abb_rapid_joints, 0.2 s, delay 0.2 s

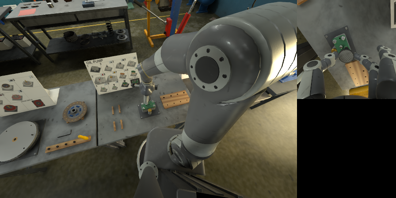R joints -41 9 -6 129 -11 49 22, 381 227 155, 0 0 -100, 100 -1 0, 43, tips 0 -35 176, 30 98 175, 0 31 178, -30 94 177. Torso joints 759. Base. Head 8 60. Camera 6 166 791, 50 7 -87, 14 -99 0
MoveAbsJ [-40.9,9.5,-6.0,129.0,-11.2,48.5,21.5], vmax, fine, tool0;
g_MoveTo 42.6;
Set_thumb [0.0,-34.9,175.7];
Set_index [30.3,98.0,175.3];
Set_middle [0.0,31.0,177.9];
Set_ring [-30.3,94.3,176.5];
Set_torso [758.7];
Set_base [0.0,0.0,0.0];
Set_head [8.0,60.0];

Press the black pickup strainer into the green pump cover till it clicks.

MoveAbsJ [-40.7,10.3,-6.0,129.4,-10.5,46.9,21.7], vmax, fine, tool0;
g_MoveTo 27.5;
Set_thumb [0.0,-25.1,173.4];
Set_index [30.3,98.2,175.2];
Set_middle [0.0,16.3,173.8];
Set_ring [-30.3,95.0,176.0];
Set_base [0.1,0.1,0.0];
Set_head [8.0,59.9];
